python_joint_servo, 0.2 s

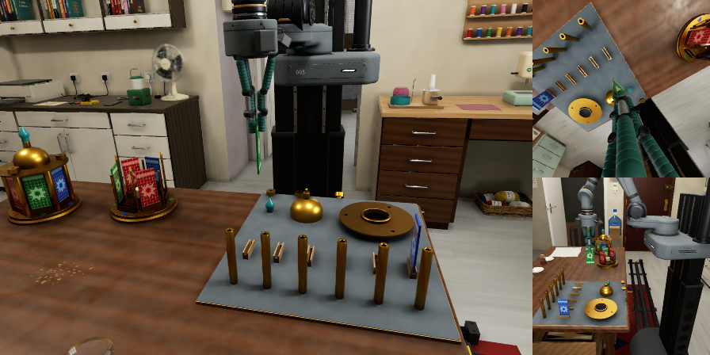R joints 19 -4 18 132 -8 34 -25, 469 -115 259, 0 1 -100, 2 -100 -1, 9. Torso joints 861. Base. Camera 1176 -21 430, -92 -10 -37, -9 100 -4
arm.servo_j([0.327, -0.076, 0.317, 2.310, -0.139, 0.595, -0.438])
arm.gripper.move(0.009)
torso.move(0.861)
base.move(0.000, 0.000, 0.000)

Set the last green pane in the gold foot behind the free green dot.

arm.servo_j([0.440, -0.062, 0.287, 2.323, -0.160, 0.621, -0.595])
arm.gripper.move(0.000)
